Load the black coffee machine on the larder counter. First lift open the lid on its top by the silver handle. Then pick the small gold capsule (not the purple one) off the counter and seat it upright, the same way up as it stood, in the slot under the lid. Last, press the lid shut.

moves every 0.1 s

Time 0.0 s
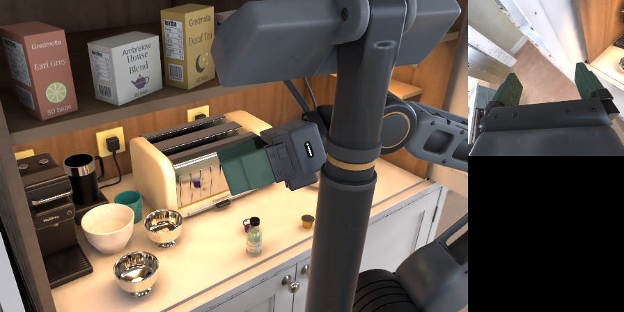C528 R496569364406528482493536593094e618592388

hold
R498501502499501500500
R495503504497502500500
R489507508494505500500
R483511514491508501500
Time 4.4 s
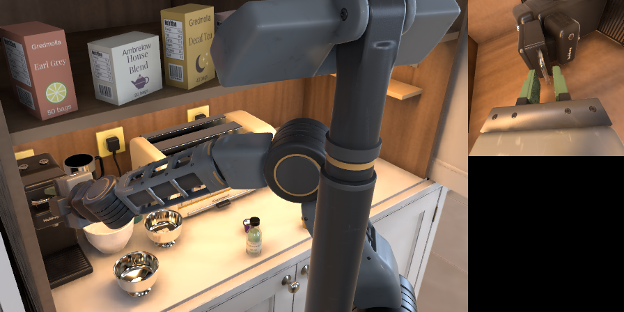C528 R410626434426535557520593470026e523577386

R493503506500500500500
R496502503
hold
hold
R501499500500500500497
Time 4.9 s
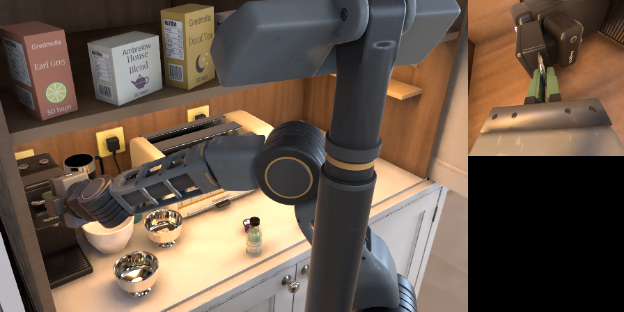C528 R408627436426535557521593470008e521578387

hold
hold
R501495500501501501500
R500489501502501502500
R499480502503500503500
R498474504505500504500
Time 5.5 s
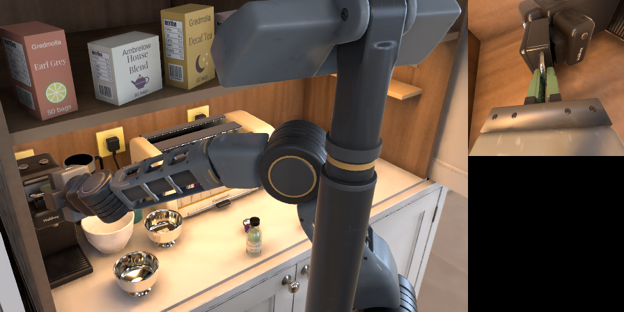C528 R408622436425531558519594473008e522578387

R496472507506501505500
R494472509506501505500
R493473512506500504500
R491474514507500504500
R490476516507500504500
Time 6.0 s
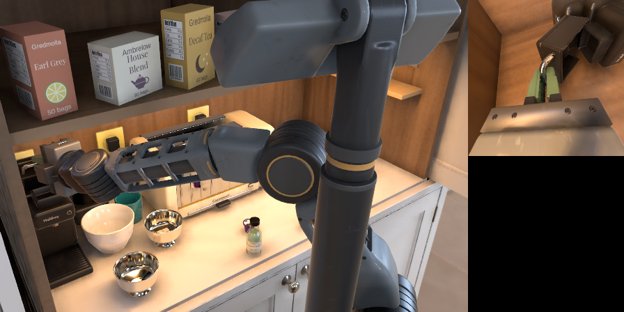C528 R404608441424519562511598483008e522578388

R489479518507499504500
R488481519508499504500
R489484519507499503500
R491488516506499502500
R494493511505499501511
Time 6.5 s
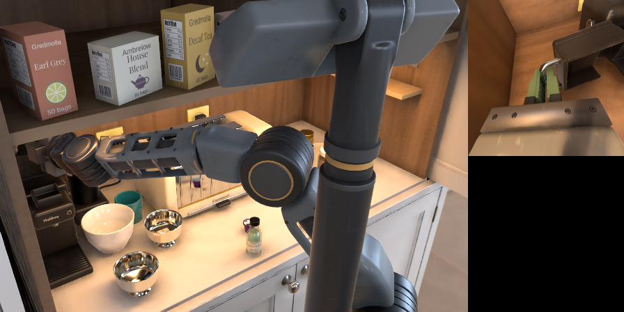C528 R398600450423508563504600492008e517582391

R498496506
hold
hold
hold
hold
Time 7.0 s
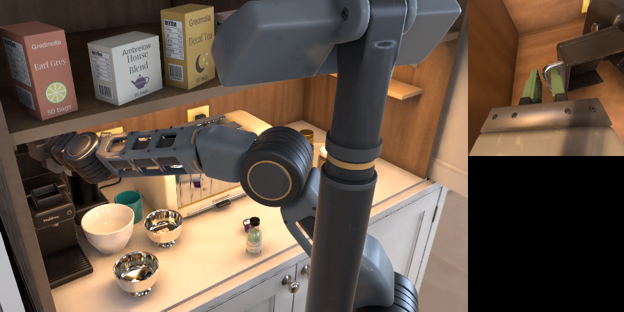C528 R398599451423507563504600493019e516583392

hold
hold
hold
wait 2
R499501498
hold
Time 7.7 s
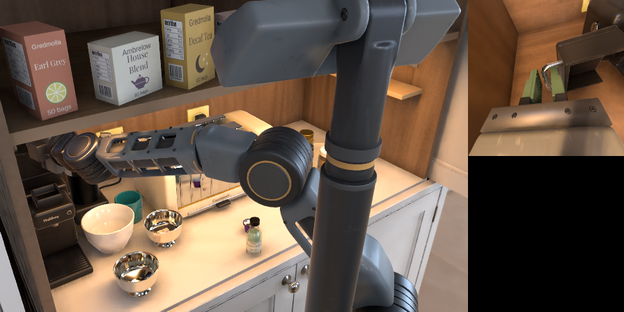C528 R398599451422507563504600494019e516583392

hold
hold
R505499497
R510499492
R518498485
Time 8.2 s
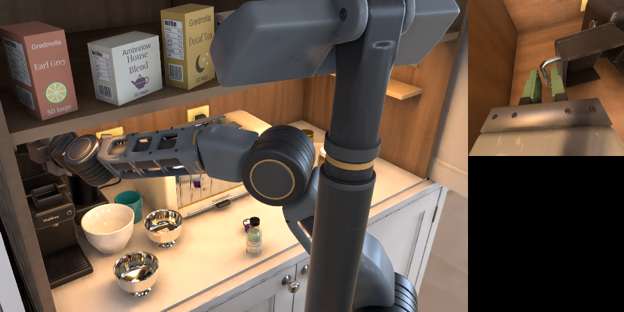C528 R399599449422507562504600494019e518581391

R524499481499500500500
R529499481497501501500
R532500484493502504500
R533503492487505508500
R533506501481507512526
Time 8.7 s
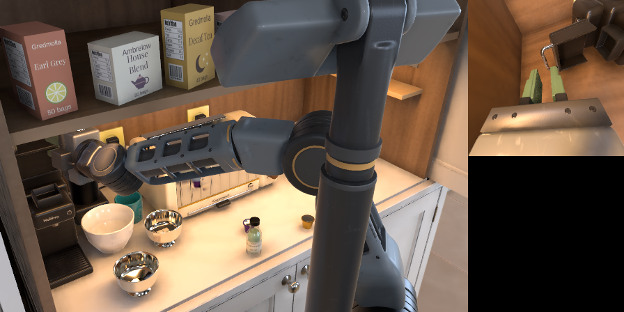C528 R415599440424509564497599483019e532573385

R532508507477509514500
R531509510477509514500
R531510511477509515500
R530511512477510515500
R530511512478510515500
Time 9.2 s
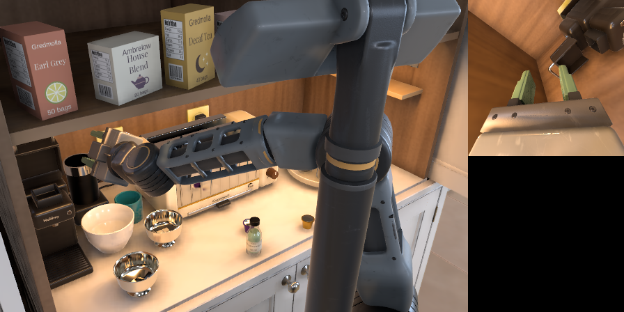C528 R432604445432518571466579448045e542569383

R530511511478510515500
R531511511478510515500
R531511511479510515500
R531511511479510516500
R531512511479510516500
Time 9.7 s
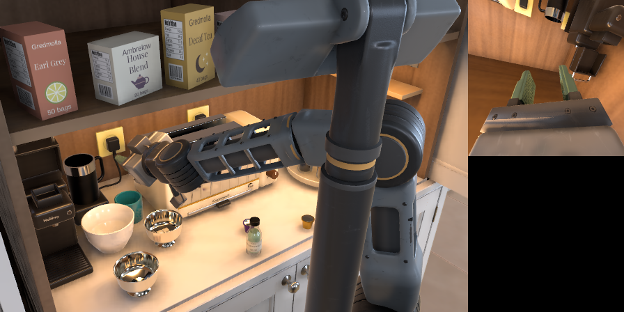C528 R449610451439528574437539433045e552567381

R532512512479510516500
R532512512479510516500
R532513511479511516500
R532513511479511516500
R531513511479511516500
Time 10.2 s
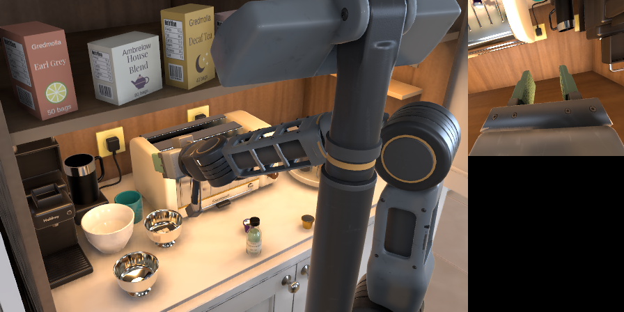C528 R466617457443539572420491441045e560566377

R531513511480511516500
R531514511480512516500
R531514511480512516500
R530513511481512516500
R530513510481512517500
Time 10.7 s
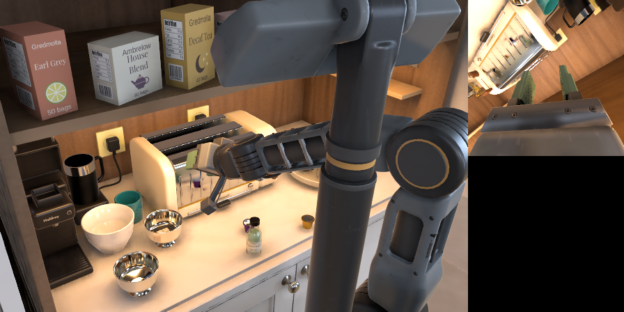C528 R483624463444548568419448471045e565567373

R530513510481512517500
R530513510482512517500
R530513509482513517500
R530514509481513517500
R530514509482513517500
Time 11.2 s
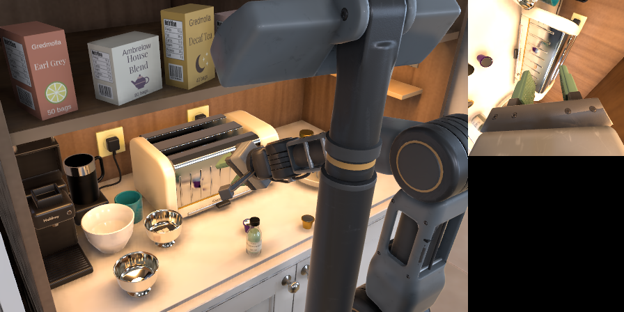C528 R499631468443553563440421511045e565567370

R530514509482513517500
R530514509482513517500
R530514509483513517500
R530514509483514517500
R530514508483514518500
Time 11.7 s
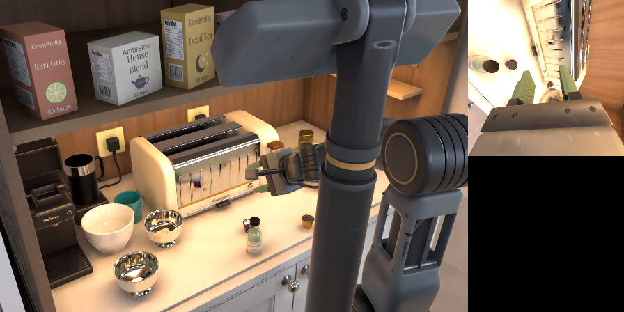C528 R515638473441554560475417550045e562567372

R530515508483514518500
R530514508483514518500
R529514508483514518500
R528514508484514518500
R528513508484514518500
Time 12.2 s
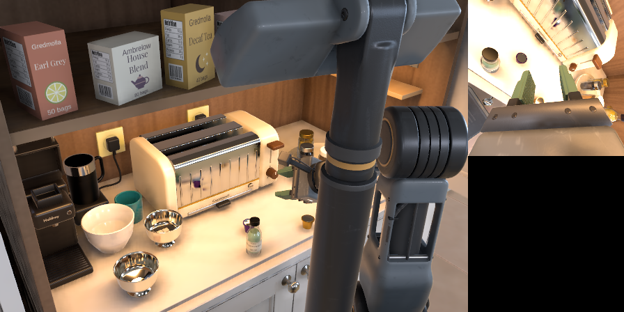C528 R531646477438552559518436575045e561567381

R528513508484513519500
R527514508484513519500
R526515508484514519500
R526517507485514519500
R525519507486513519500
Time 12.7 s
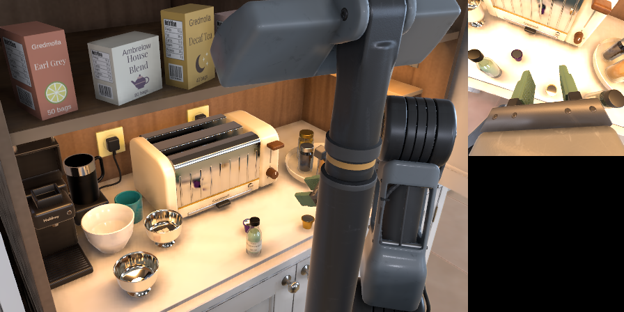C528 R546654480435547560555473579045e565568394

R521522508487511517500
R516523507490509514500
R509520505494506509500
R504514503497503504500
R501507502
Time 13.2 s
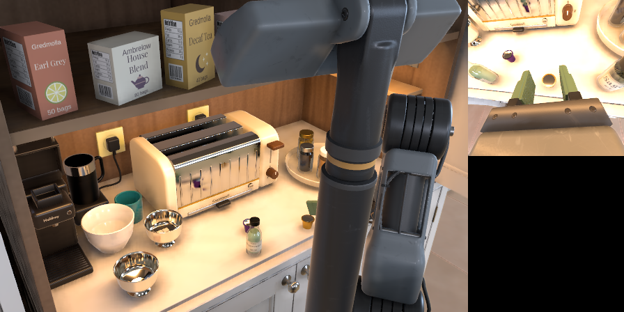C528 R553664484434542563569500572045e571573407

hold
hold
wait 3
R500500501
hold
R501500501
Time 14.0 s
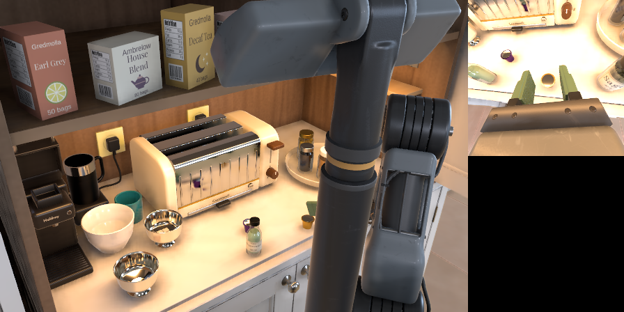C528 R553665484434542563569500572045e571573407

hold
hold
R497502502
R494506504
R491510507
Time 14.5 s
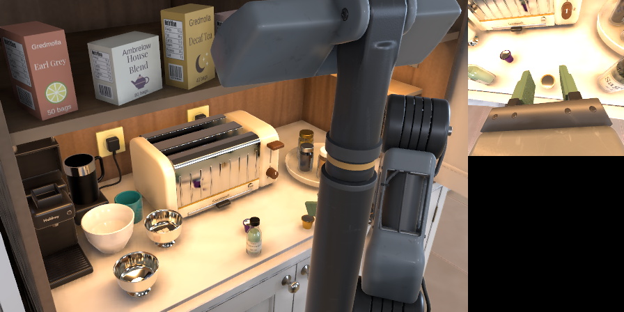C528 R552666485435542563569500572045e571574409

R490514508
R492515506
R495515504500500500497
R498512502
R499510501
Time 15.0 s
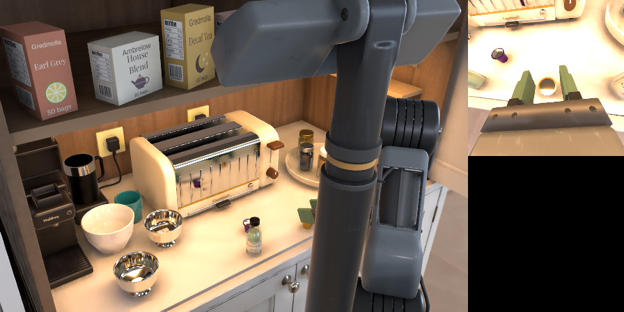C528 R549673488434542563569500572045e571578416

hold
hold
hold
R500500500499500500497
hold
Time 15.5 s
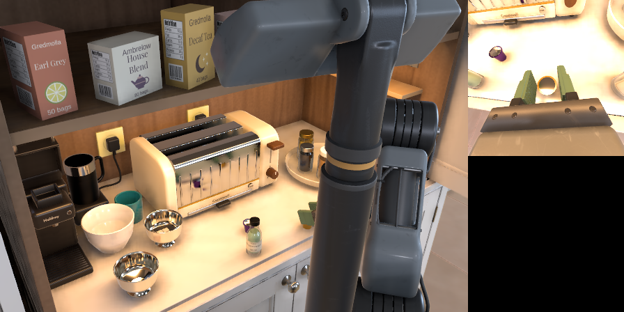C528 R549675488434542562569500572039e571579418

R500500500500500500497
hold
R500500500500500500497
hold
R500500500500500500497
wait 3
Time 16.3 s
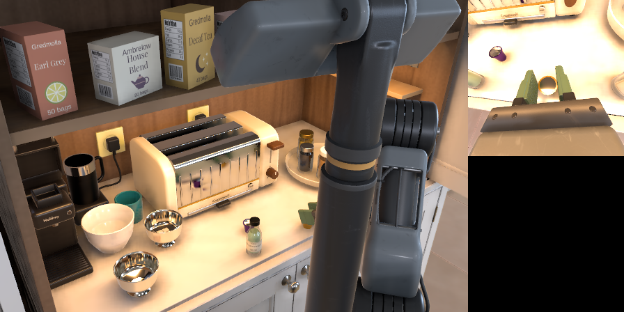C528 R549675488434542562569500572034e571579418

R500495500
R500488500
R500478499
R497471499
R488467497499500499500
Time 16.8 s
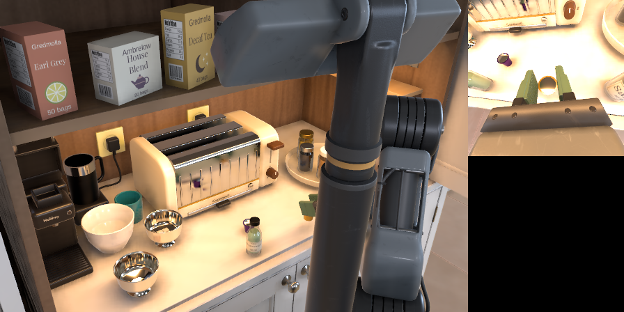C528 R548666488435542563569500572034e570575410

R477468493497499498500
R466473488497498497500
R458478485496498497500
R453482484496498498500
R452484483497498498500
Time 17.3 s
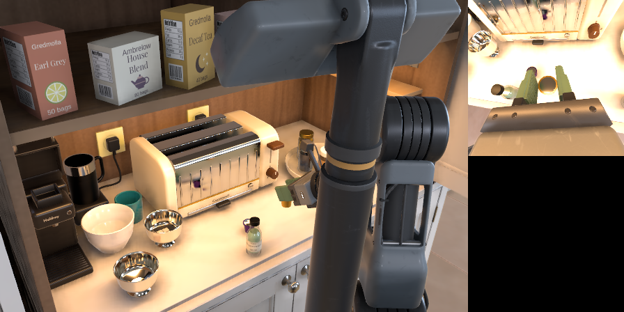C528 R529652482435549558567501574034e561568392

R453486483498498498500
R453485482498498499500
R452485482498498499500
R452486482498498499500
R452486482498498499500
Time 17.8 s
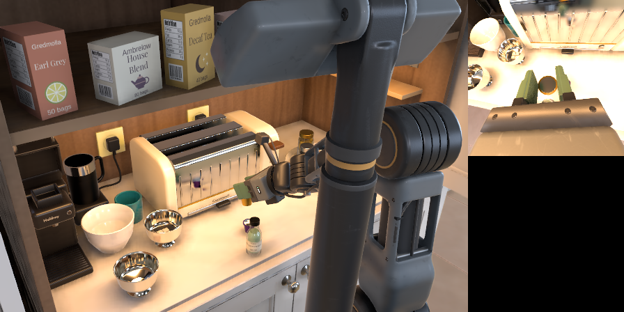C528 R503645472435554554565502576034e559567382

R453486481
R453487481499499500500
R453487481499499500500
R453488481
R453488480
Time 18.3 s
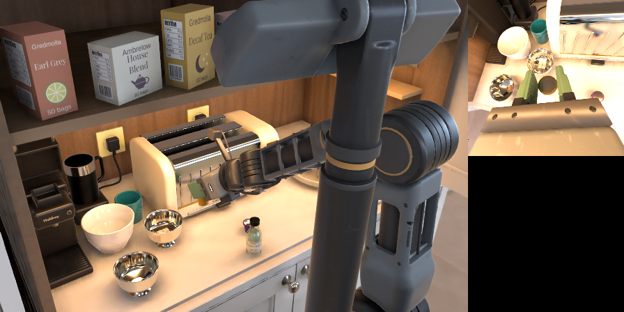C528 R478638462435555552564503577034e558567381

R453488480500500500500
R453487480
R453487480501500501500
R453487480501501502500
R453488481502501502500
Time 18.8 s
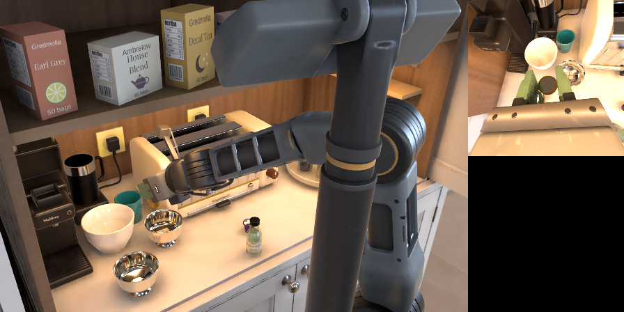C528 R452631451435555553565502576034e550568384

R452487481502501502500
R452486481503502503500
R453485481504502503500
R453484483504502503500
R454484486504502504500
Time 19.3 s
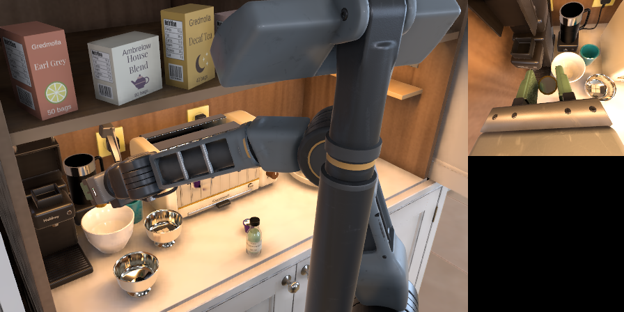C528 R426624441435549559568501574034e534572386

R458486492504502504500
R465489498504501503500
R476494503
R486497505501500501500
R494498504
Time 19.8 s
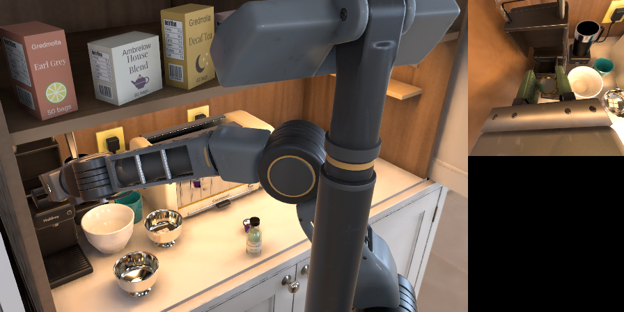C528 R409619440435543563569500572034e522578387

hold
hold
hold
R497500504
R492500508
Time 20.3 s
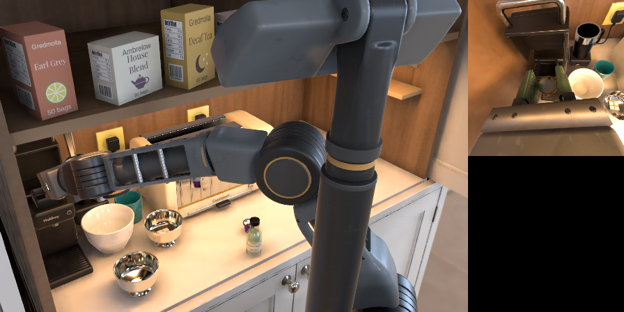C528 R408619441434542563569500572034e521579388

R487501512
R483501515
R482502517
R482503517
R487505512
